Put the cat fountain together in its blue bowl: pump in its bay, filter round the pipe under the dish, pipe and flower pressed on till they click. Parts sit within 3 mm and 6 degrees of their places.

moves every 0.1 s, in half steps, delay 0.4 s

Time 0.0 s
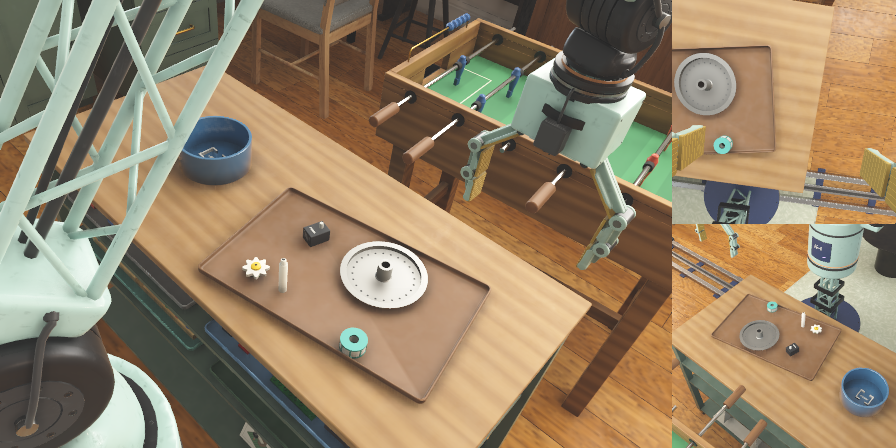C543 R584639404500600500574500432176e516467364

hold
R495502506
R487508515500502500500
R470518530
R456526546500504500460
R441532560500506500460
R433538569500506500460
R431540570501506501460
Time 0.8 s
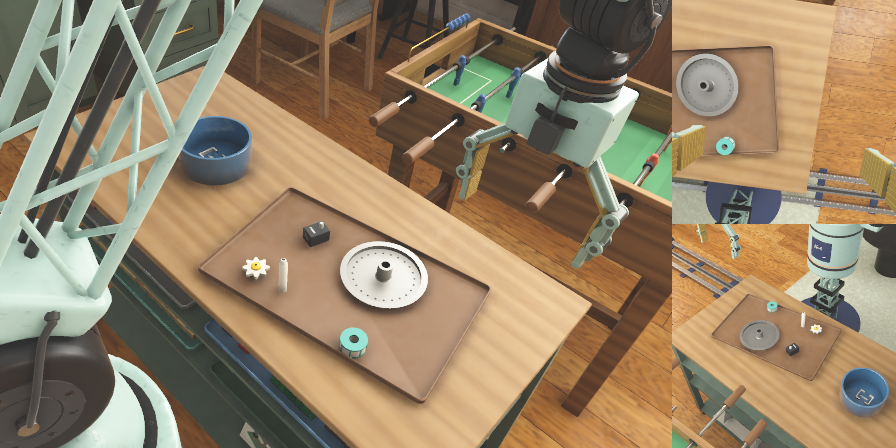C543 R580642409500600500573500431173e515468366

R431540570501506501460
R429540570501506501460
R429540573504508501460
R430538572504508501460
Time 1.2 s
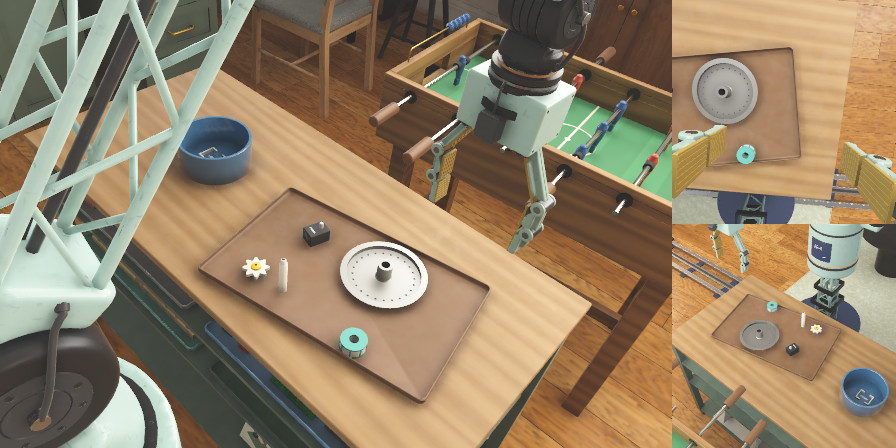C543 R565650424501600499569499428124e512470378

R430538569503506503470
R430540572503506503500
R431540570503506503500
R430540572503506503500
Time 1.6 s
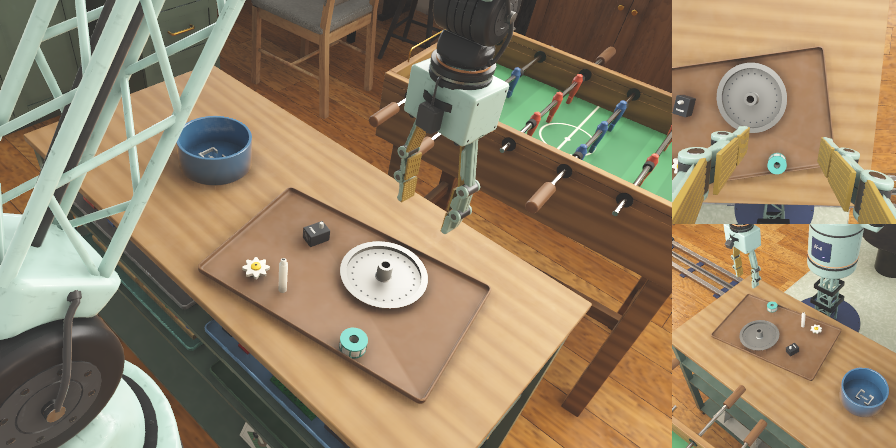C543 R549659440501600498565498424066e507474392

R432540573506506503500
R431542570506506503500
R434546567503506503500
R437556567503508503500
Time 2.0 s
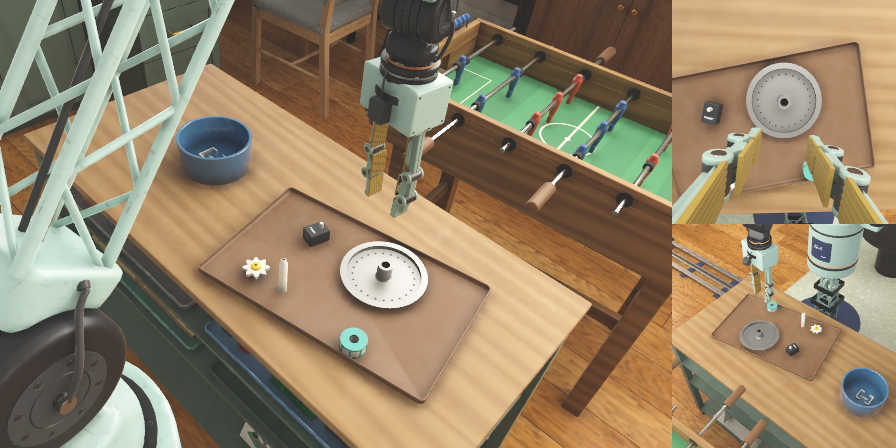C543 R536667454501600498561498421058e502481406

R441564563504508501500
R448574552504506501500
R456584546504506501500
R468588536504506501500
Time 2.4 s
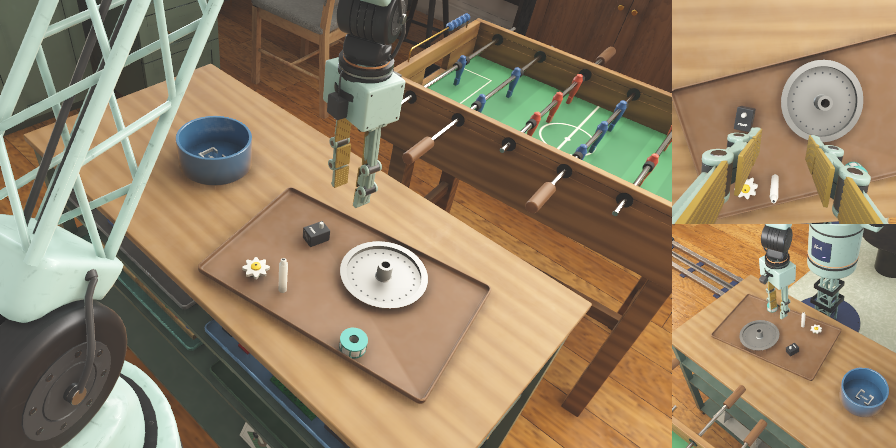C543 R520679471501600498556498417058e495489421

R478588521504506501500
R491570510
R497546506504502501500
R500522500
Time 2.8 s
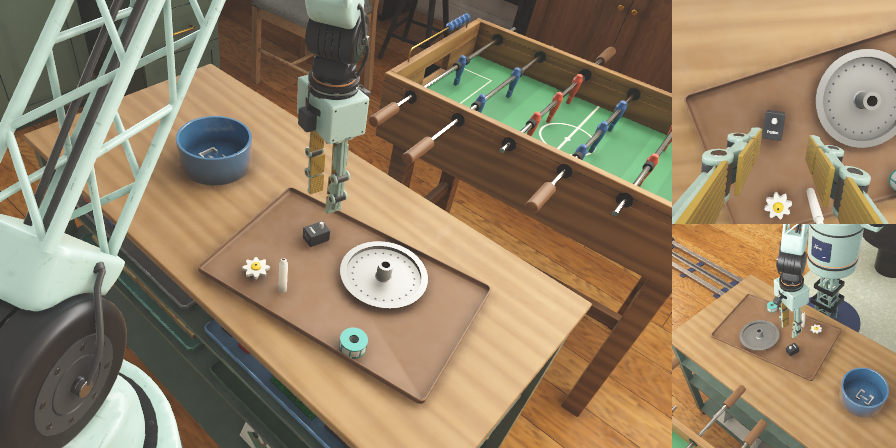C543 R510698480501600498552498415058e492503437

R501508499
hold
hold
R501502501
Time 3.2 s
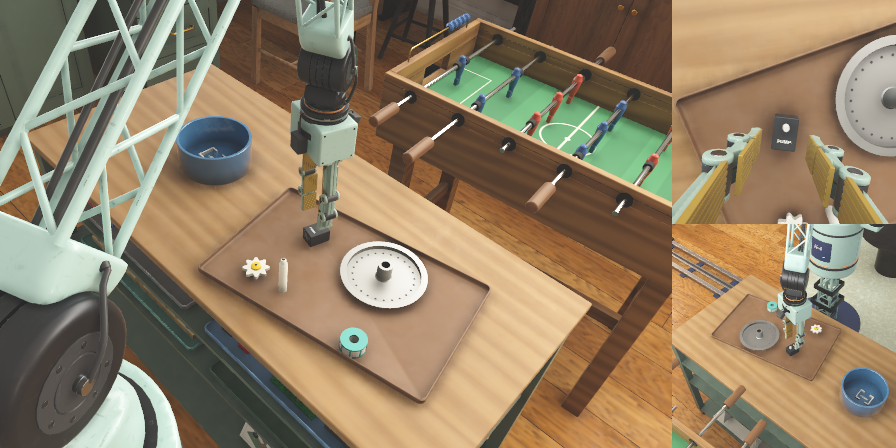C543 R510707481500600499551499414058e494512443

R504512501
R506524500500496500500
R504540501
R503548500500498500500
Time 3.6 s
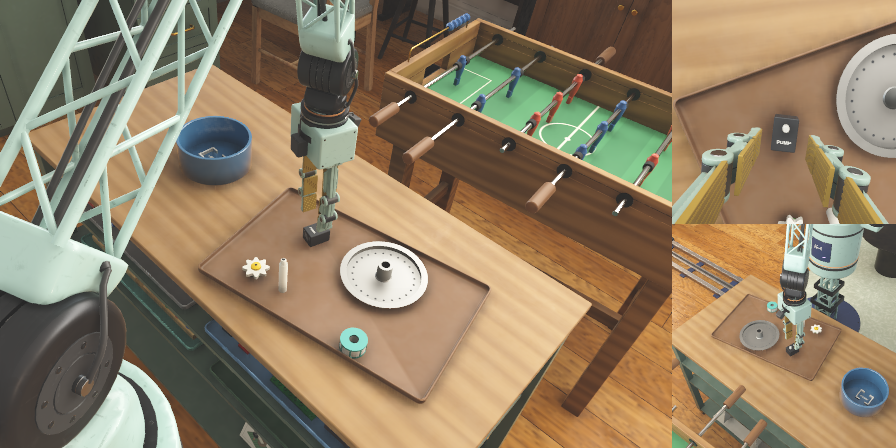C543 R510707481500600500551500414058e494512443

R501542501
R500528500
R500512500
hold
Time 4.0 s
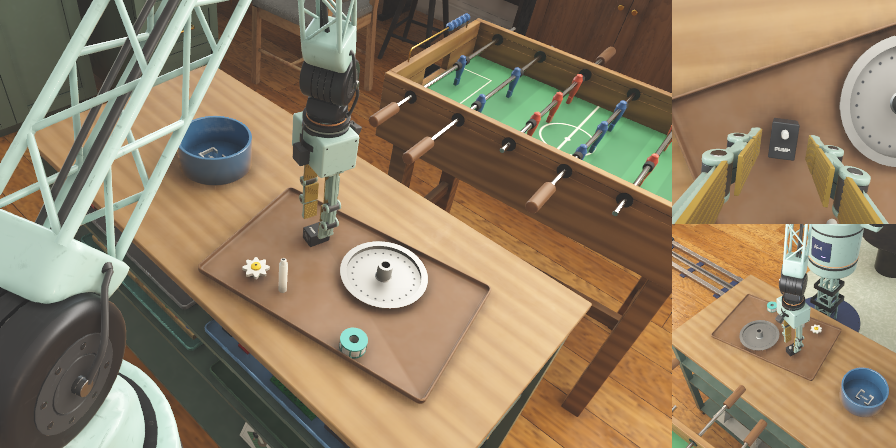C543 R511715481500600499552499415058e496518447

hold
R499500499501500501460
R500502500500500500460
R500500500500500500460
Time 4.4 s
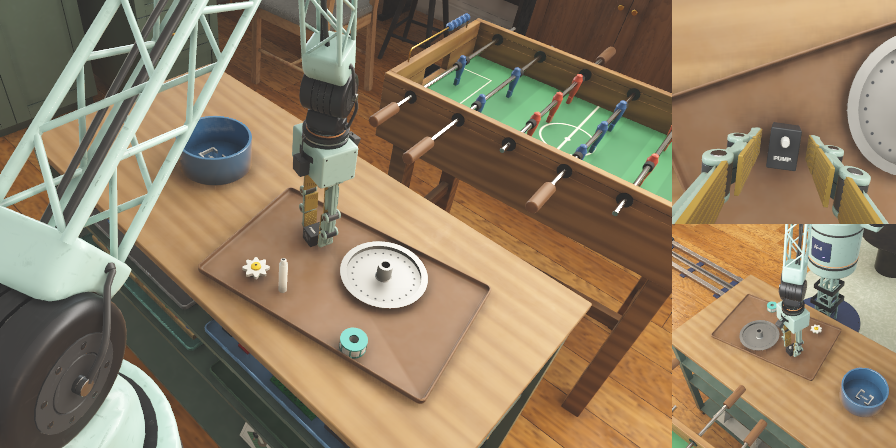C543 R511719481500600500552499415058e497522449

R500500500500500500460
R500500500500500500463
hold
hold
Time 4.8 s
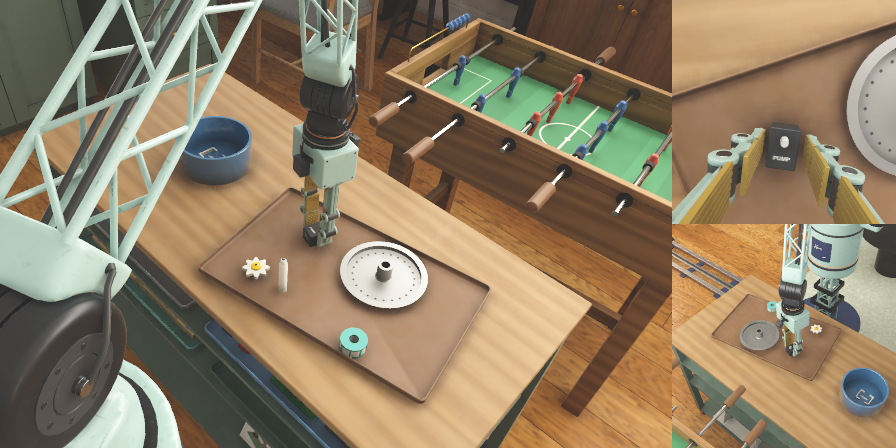C543 R511719481500600500553500415035e497522449

hold
R500488500
R500474500500502500500
R493450505500512500500
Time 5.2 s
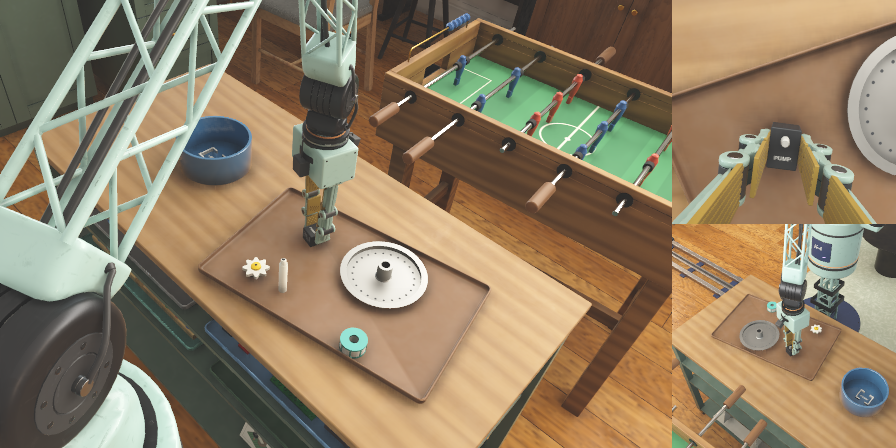C543 R511719481500600500553500415035e497522449

R484434515500524500500
R468430530499530501500
R456438546499534501500
R444454557497534500500
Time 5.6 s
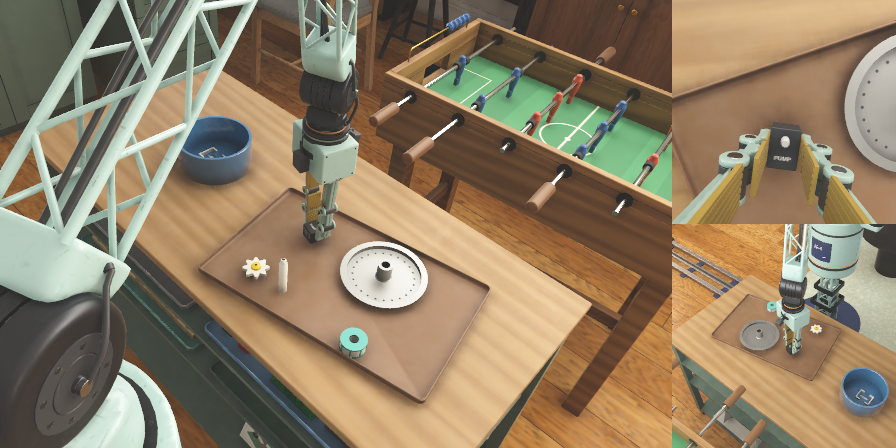C543 R510711482500600501547500412035e496517446

R437466561499534501500
R434478564501534501500
R433482566501534501500
R431486567501534501500
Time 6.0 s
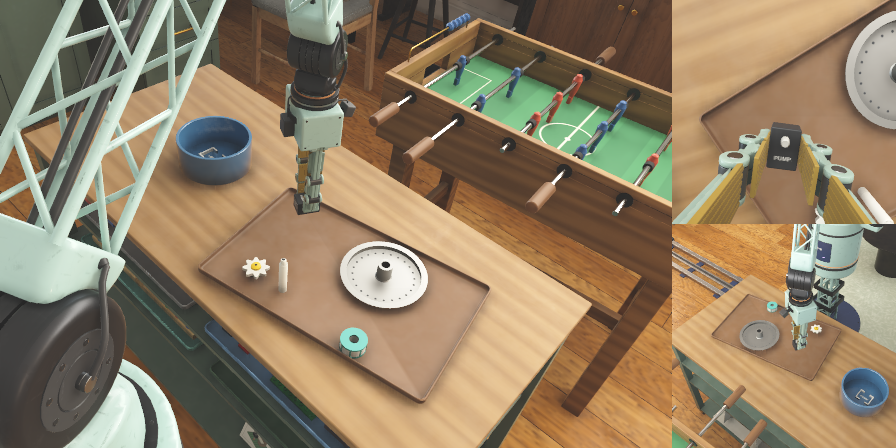C543 R501699490500600500526499403035e485508444

R433490566501534501500
R431492565504532501500
R431492565504532501500
R433492566503534503500
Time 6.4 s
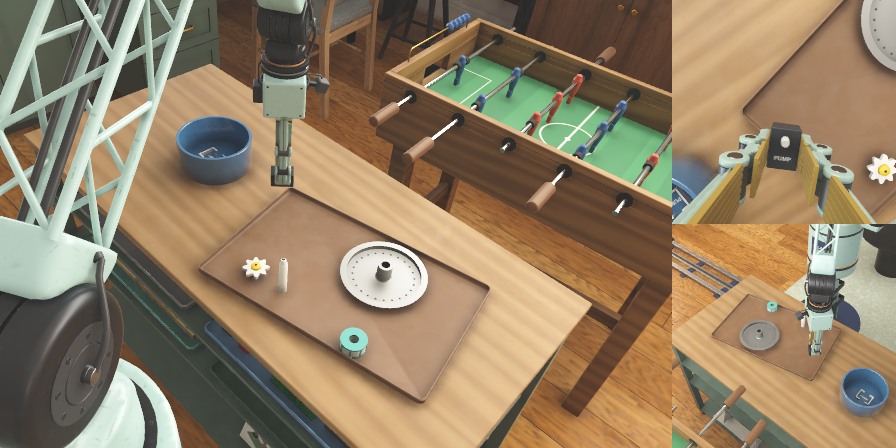C543 R484695506501600498495498400035e472509448

R433490566501534501500
R433492566501534501500
R430494566504534501500
R433498566504534501500
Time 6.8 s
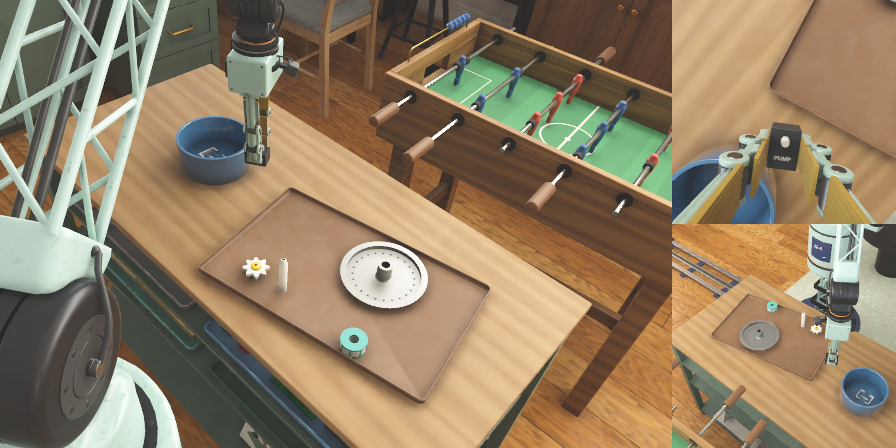C543 R469693521501600499469499405035e461512452

R434500564504532501500
R437508561503530503500
R445516553503528503500
R465520533504520501500
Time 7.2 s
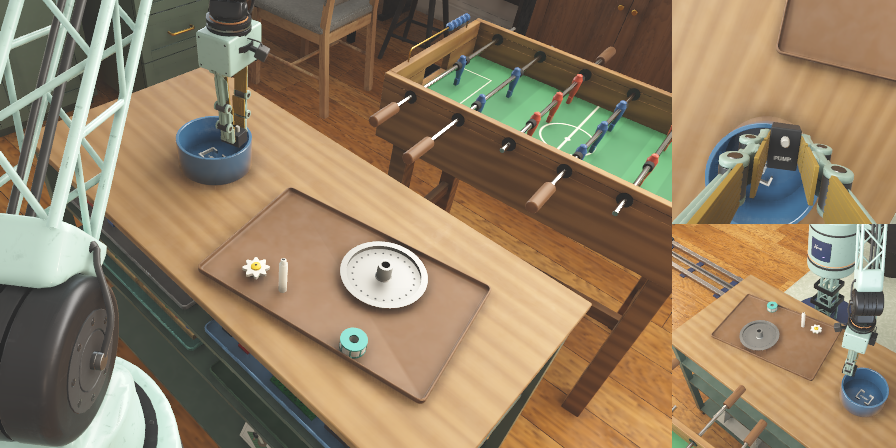C543 R456692534501600499448499415035e451518457

R485520516504512501500
R496512504
hold
hold
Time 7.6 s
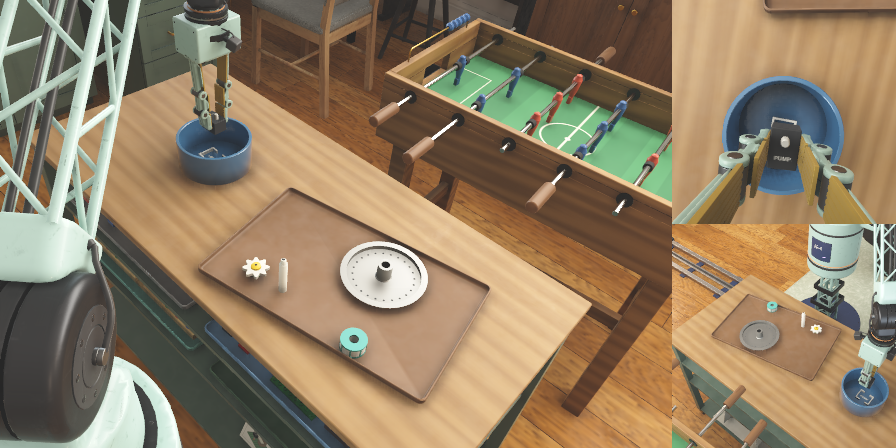C543 R444695545501600498432499427035e444527462

hold
R500510500
R500522500
R500542500
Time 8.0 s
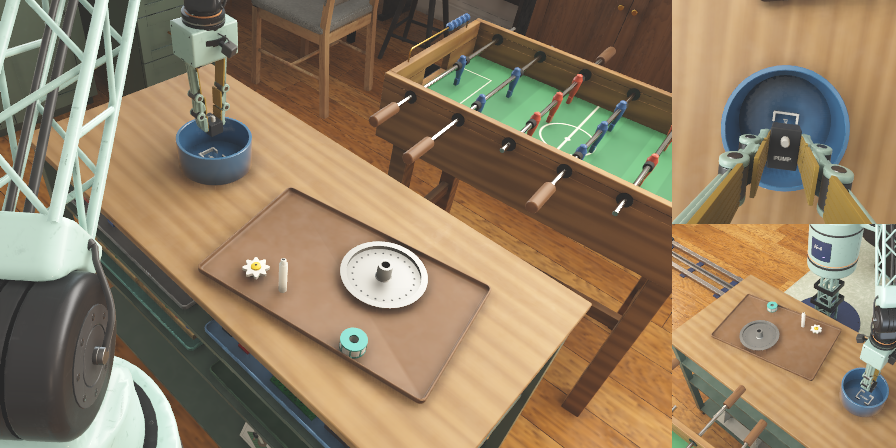C543 R444696545500600500430500429035e444527463

R499554499
R499560499
R500554500
R500540500
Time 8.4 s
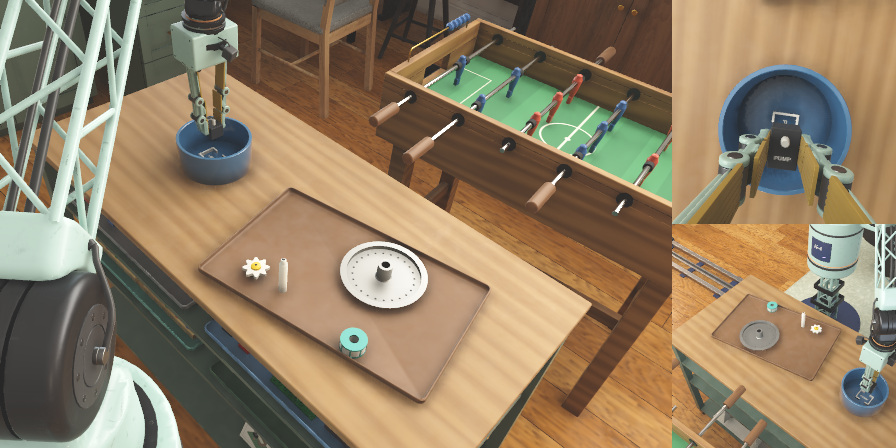C543 R444703545500600499430499429035e444531465

R500530500
R499520499
R500520500
R500518500
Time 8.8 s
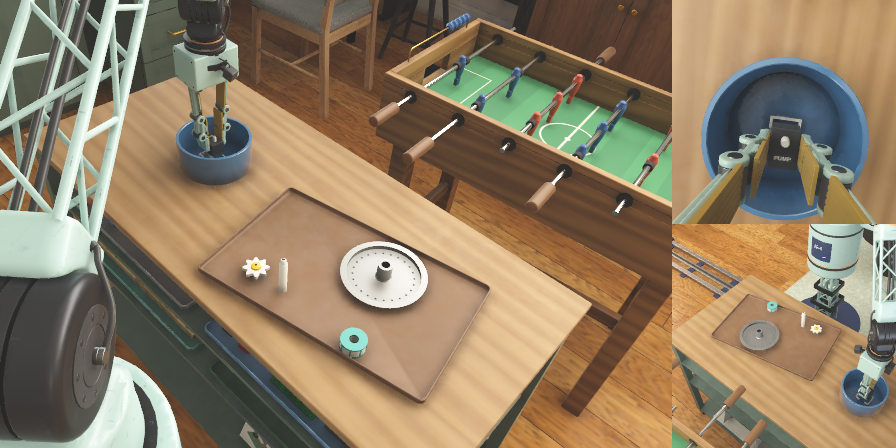C543 R443714545500600499430499429035e444539469

R500514500
R500506500
hold
hold
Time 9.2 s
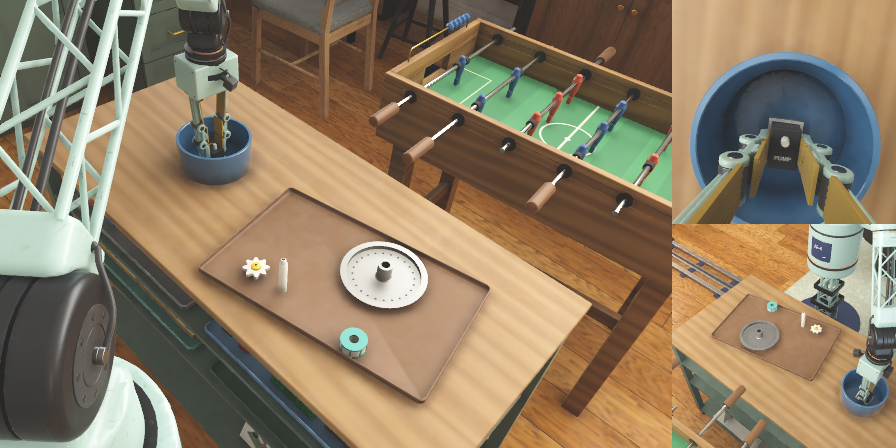C543 R443718545500600500430500429035e444542470

R500504500500502500514
hold
hold
hold
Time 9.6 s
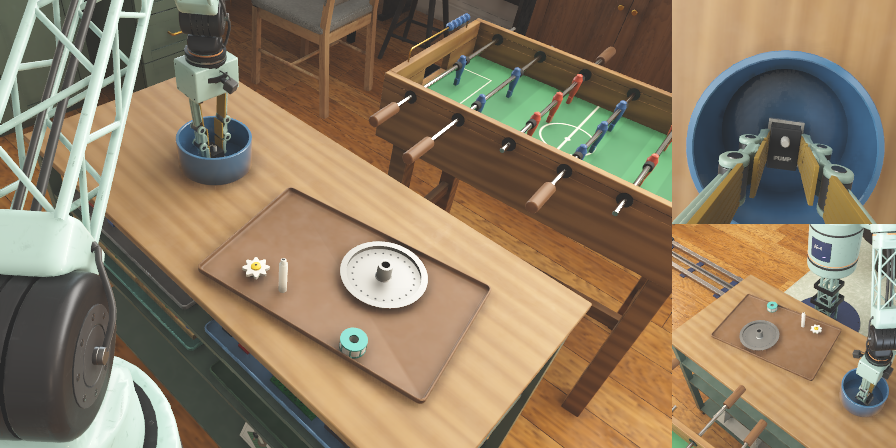C543 R443718545500600500430500429035e444543470

hold
hold
R500492500
R500480500
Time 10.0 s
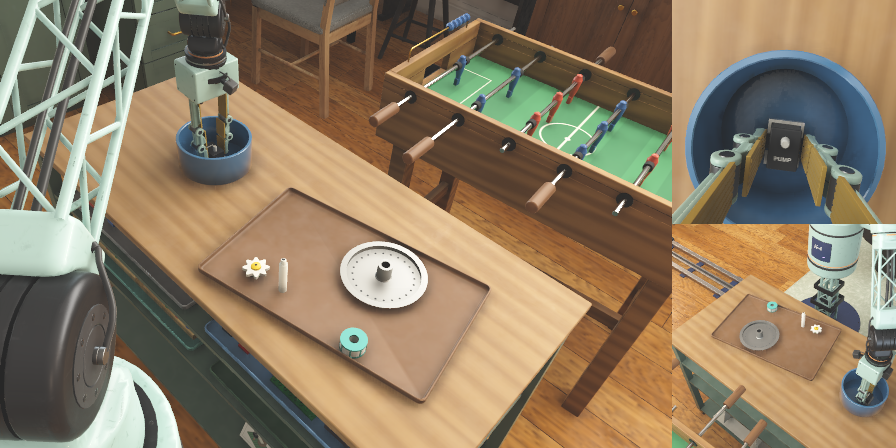C543 R443719545500600500429500429049e444543470

R501458496500498500500
R504434490
R514420475500496500490
R523418456
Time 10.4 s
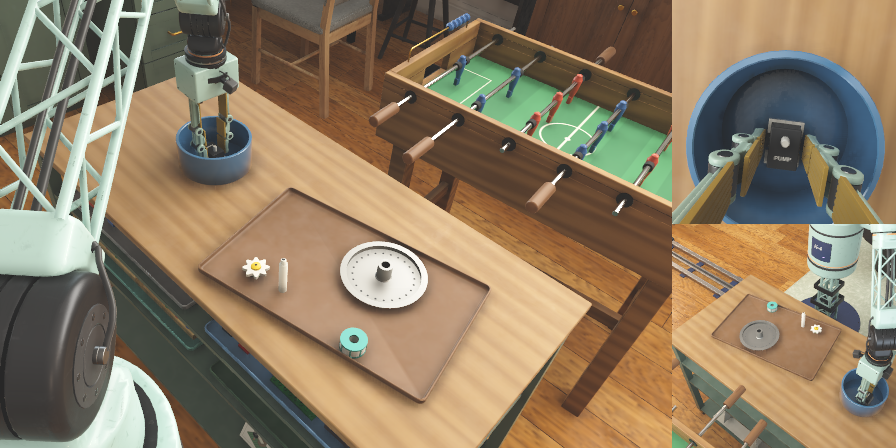C543 R443717545500600500429500429049e444541470

R533432436497496500500
R540450420497496500500
R545470411497496500500
R547482405494496500500
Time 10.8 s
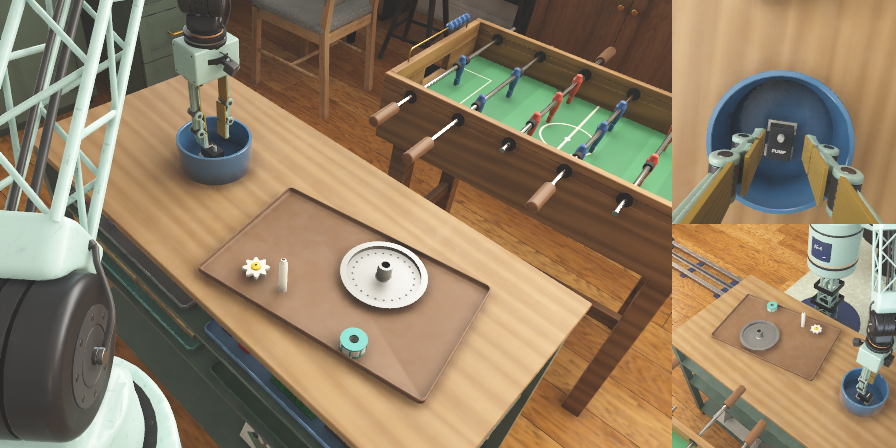C543 R447699538500600502431501427039e445526462

R547492405494496500500
R547498405496496499500
R549500404496496499500
R549500404496496499500
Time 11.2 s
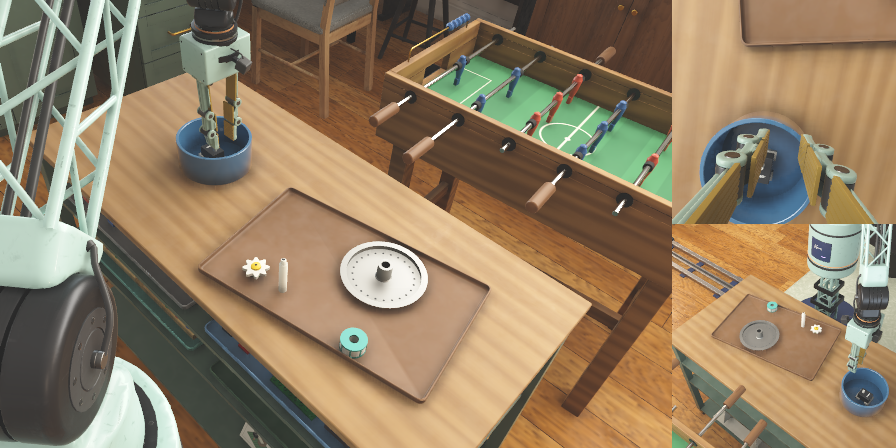C543 R456693521500600502434501425039e452511452

R549502404494496500500
R547500405494496500500
R549502404496496499500
R546500404496496499500
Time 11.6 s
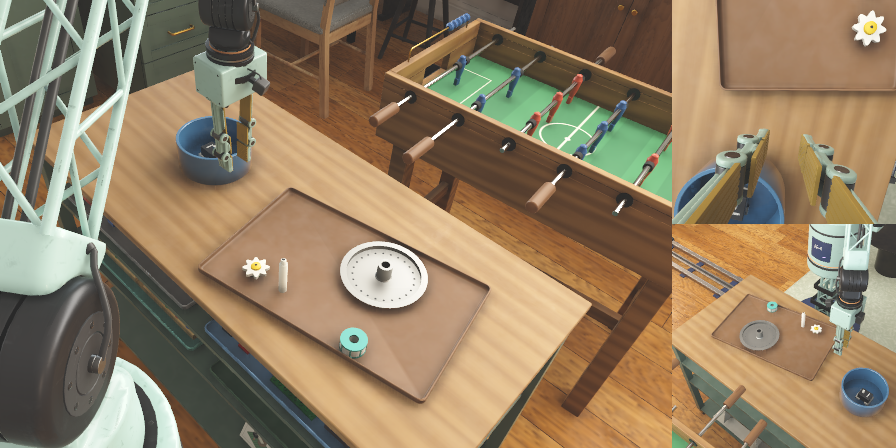C543 R468692497500600502436502423039e460502445

R546500404496496499500
R547502405496496499500
R547504405496496499500
R547506405496496499500
